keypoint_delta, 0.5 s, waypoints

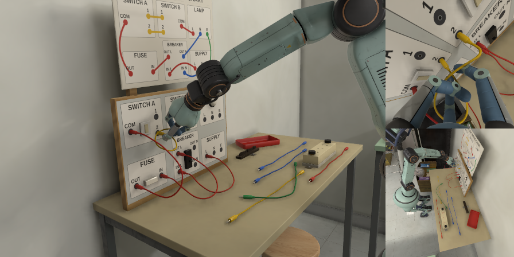R -90 207 912, -56 64 53, 55 76 -35, 26, tips 0 28 102, 15 9 146, -15 9 147. Base. Camera 425, -1 21 98, 100 6 0

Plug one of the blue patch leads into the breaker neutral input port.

R588432423499500501499500501t500500500i500500500m500500500
